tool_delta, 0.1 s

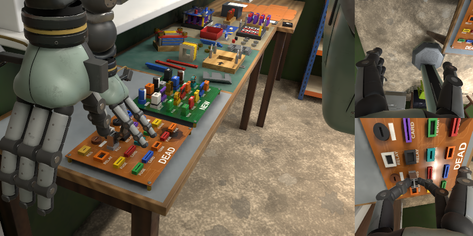R -117 431 644, 12 99 -5, 91 -13 -39, 9, tips 0 -14 144, 23 93 137, 0 13 146, -23 95 135. L -112 255 326, 0 100 0, 36 0 93, 126, tips 0 76 145, 23 -74 147, 0 -74 147, -23 -74 147. Base. Camera 471, 4 51 86, 100 -8 0

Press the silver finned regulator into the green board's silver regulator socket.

R500501497500500500491t500530481i500496503m500457469r500494504 L500500500500500500500 B500500500
